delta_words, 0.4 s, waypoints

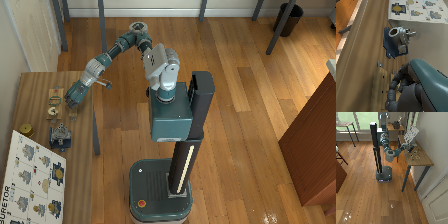R -346 1301 956, -51 86 1, -25 -13 -96, 0, tips 17 38 107, 19 52 109, 6 43 71, -10 40 63, -22 39 57. Base. Camera 2193, 8 81 59, 100 -9 0

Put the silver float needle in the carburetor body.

R right 14 up 56 near 121 tipnear 4 ccw 8 tipright 12t501502499i500498499m500500500r500500500l500500500 B500500500
